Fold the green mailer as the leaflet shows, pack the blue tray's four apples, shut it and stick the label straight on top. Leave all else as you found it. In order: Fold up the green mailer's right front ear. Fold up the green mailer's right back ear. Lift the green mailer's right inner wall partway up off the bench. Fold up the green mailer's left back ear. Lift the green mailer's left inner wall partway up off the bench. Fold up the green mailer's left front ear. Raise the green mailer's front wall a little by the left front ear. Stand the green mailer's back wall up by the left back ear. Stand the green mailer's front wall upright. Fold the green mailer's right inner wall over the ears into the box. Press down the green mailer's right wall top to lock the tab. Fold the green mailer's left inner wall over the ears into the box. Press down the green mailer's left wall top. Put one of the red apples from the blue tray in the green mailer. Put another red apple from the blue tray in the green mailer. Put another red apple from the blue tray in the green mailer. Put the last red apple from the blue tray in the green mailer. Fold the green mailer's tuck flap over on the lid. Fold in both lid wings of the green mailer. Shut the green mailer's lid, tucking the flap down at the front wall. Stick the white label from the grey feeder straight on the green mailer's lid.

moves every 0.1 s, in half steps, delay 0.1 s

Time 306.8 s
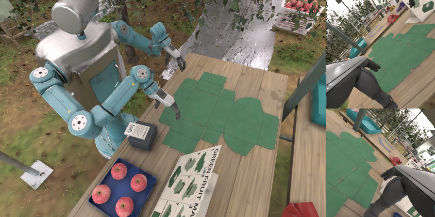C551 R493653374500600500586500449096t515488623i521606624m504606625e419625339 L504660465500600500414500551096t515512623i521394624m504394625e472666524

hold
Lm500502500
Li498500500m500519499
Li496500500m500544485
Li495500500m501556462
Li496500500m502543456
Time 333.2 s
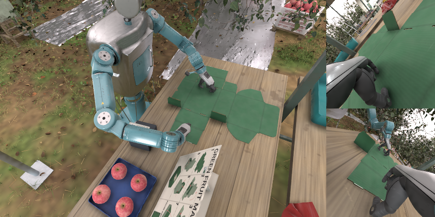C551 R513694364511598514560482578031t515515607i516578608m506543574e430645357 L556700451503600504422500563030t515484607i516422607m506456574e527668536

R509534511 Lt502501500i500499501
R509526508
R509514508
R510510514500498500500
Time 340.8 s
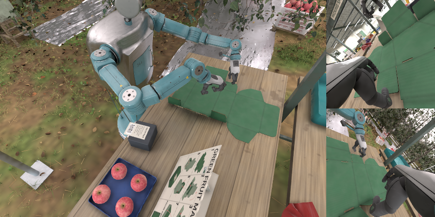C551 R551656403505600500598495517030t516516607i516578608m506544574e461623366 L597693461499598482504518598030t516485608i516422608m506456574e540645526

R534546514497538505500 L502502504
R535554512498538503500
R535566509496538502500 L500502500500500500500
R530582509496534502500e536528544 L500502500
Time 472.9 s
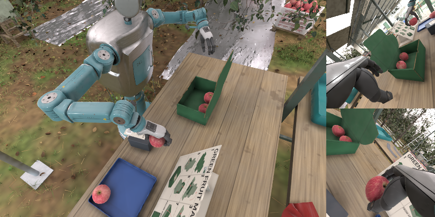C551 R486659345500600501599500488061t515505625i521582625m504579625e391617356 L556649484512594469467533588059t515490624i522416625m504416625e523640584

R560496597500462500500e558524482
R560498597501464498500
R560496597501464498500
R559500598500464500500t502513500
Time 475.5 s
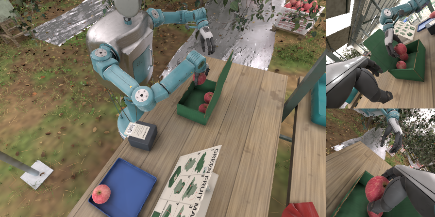C551 R540660434500600501561499579061t515505624i522582625m504579625e469632375 L556649484512594469467533588059t515490624i522416625m504416625e523640584

hold
R499530502
R499560502
R499576502
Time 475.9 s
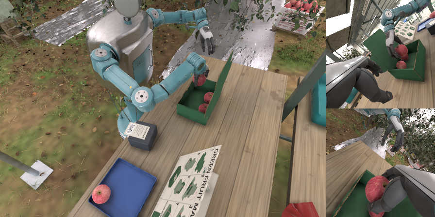C551 R539664434500600501561499579061t515505624i522582625m504579625e469633375 L556649484512594469467533588059t515490624i522416625m504416625e523640584

R500576500
R499576502498498499500
R499572502
R499554502
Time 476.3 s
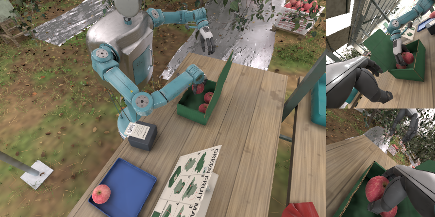C551 R539682435501600501561499580061t515505624i522582625m504579625e466643376 L556649484512594469467533588059t515490624i522416625m504416625e523640584

R500536500
R500526500500500500500e499506502
R500524500t501510501i499494500m501497500e500504500
R500514500t500503500i500498500m500499500
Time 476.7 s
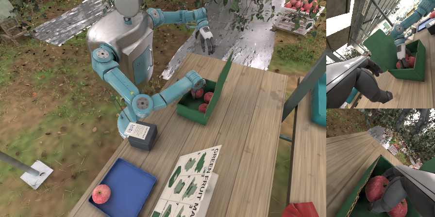C551 R539689435501600501561499580061t515505624i521582625m504579625e465646377 L556649484512594469467533588059t515490624i522416625m504416625e523640584

Rt500499500i500501500m500501500
Rt500499500i500501500m500501500
Rt500499500i500502500m500502500
Rt500498500i500502500m500503500
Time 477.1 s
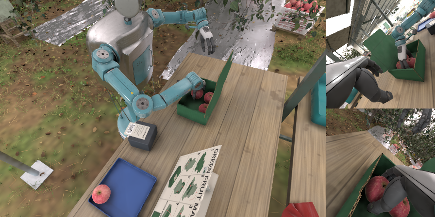C551 R539690435501600501561499580066t515502624i522584625m504581625e465646377 L556649484512594469467533588059t515490624i522416625m504416625e523640584

Rt500496500i500507500m500507500
Rt500495500i500508500m500509500
Rt500498500m500508500
Rt500502500i500502500
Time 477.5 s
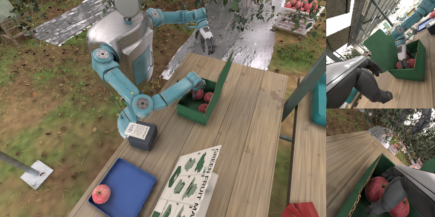C551 R539689435501600501561499579078t515498624i522592625m504590625e465646377 L556649484512594469467533588059t515490624i522416625m504416625e523640584

Rt501504500
hold
Rt500502500
hold
R500498500
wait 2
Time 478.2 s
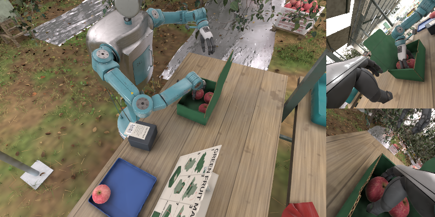C551 R539689435501600501561499580075t515502624i522592625m504591625e465646377 L556649484512594469467533588059t515490624i522416625m504416625e523640584

hold
R500462500
R501424498
R501404498
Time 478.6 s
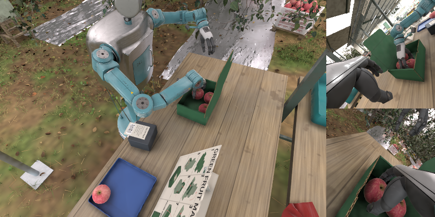C551 R539682435501600501561499579075t515502624i522592625m504591625e466643376 L556649484512594469467533588059t515490624i522416625m504416625e523640584

R498404499
R496400495500502500500
R489402488502504501500t500498500i500502500m500502500
R470424463502514501500t500493500i500507500m500508500e475458466
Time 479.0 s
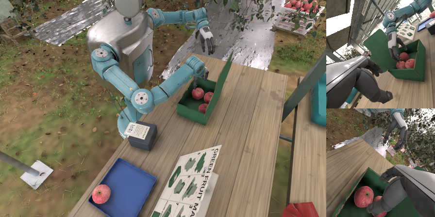C551 R538661433501600501562499579076t515501624i522592625m504592625e468633374 L556649484512594469467533588059t515490624i522416625m504416625e523640584

R447454435499524502500t500492500i499508500m500509500
R434482419499532502500
R432496415500532500500
R430502414502532501500
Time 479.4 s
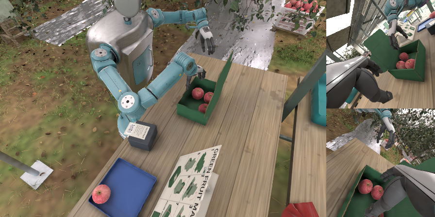C551 R528655420501600501575499567092t515494624i521600625m504600625e458630365 L556649484512594469467533588059t515490624i522416625m504416625e523640584

R430504414501532503500
R430504414499534502500
R432502415499532502500
R432504415500532500500
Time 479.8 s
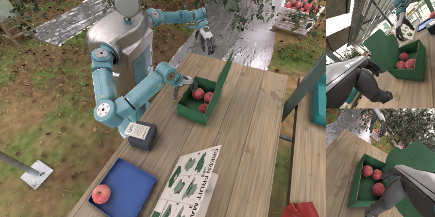C551 R511656400501600501590499544092t515493624i521600625m504601625e430629354 L556649484511594469467533588059t515490624i522416625m504416625e523640584

R430504414502532501500
R429502415501532503500
R431502417499532502500
R432504415499532502500
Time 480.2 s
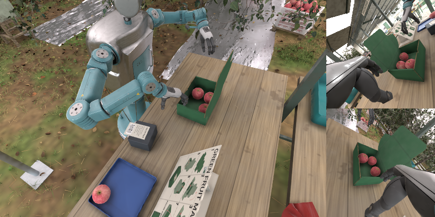C551 R497656382500600501598499522092t515493624i521600625m504601625e407624352 L556649484512594469467533588059t515490624i522416625m504416625e523640584

R430504414500532500500
R430502414500532500500
R430502414499534502500
R432502415501534503500e426460534
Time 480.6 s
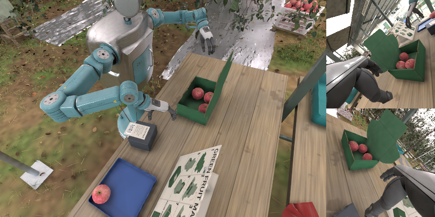C551 R482657364500600501600500498092t515493624i521600625m504601625e386614358 L556649484512594469467533588059t515490624i522416625m504416625e523640584

R432502415500532500500e434468537
R430502414500532500500e441474537
R429504415499532502500
R429504415499532502500
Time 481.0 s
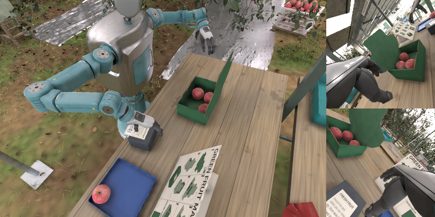C551 R468657346500600501597500475092t515493624i521600625m504601625e373608366 L556649484512594469467533588059t515490624i522416625m504416625e523640584

R432504415500532500500
R432506415500528500500
R432512415499524502500
R429516415499518502500
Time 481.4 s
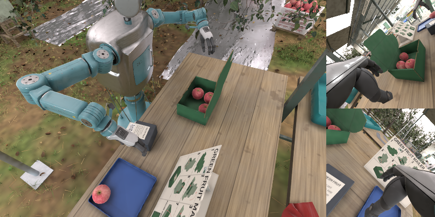C551 R455658330501600501590500457092t515493624i521600625m504601625e368605370 L556649484512594469467533588059t515490624i522416625m504416625e523640584

R431518417500510500500
R433522418500504500500
R434526416499502502500
R434528416
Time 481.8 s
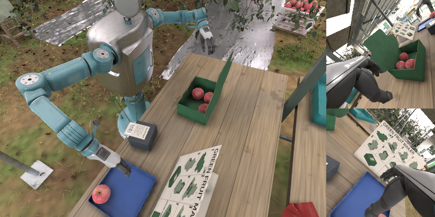C551 R439663310500600502587500451092t515493624i521600625m504601625e367606371 L556649484512594469467533588059t515490624i522416625m504416625e523640584

R433526418
R433526418
R436526423
R461516451
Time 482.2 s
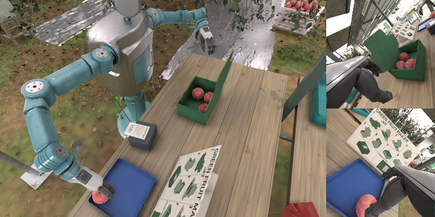C551 R425669293500600502587500451092t515493624i521600625m504601625e372611366 L556649484512594469467533588059t515490624i522416625m504416625e523640584

R485506483
hold
R500500500
hold
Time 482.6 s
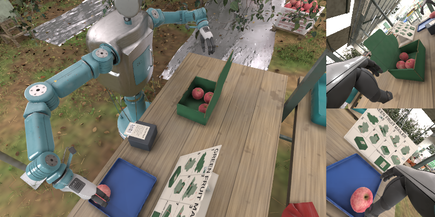C551 R423670291500600501587501451092t515493624i521600625m504601625e373612365 L556649484512594469467533588059t515490624i522416625m504416625e523640584

R496514502500496500500
R489538512500488500500
R488558514500486500500
R490566510500490500500
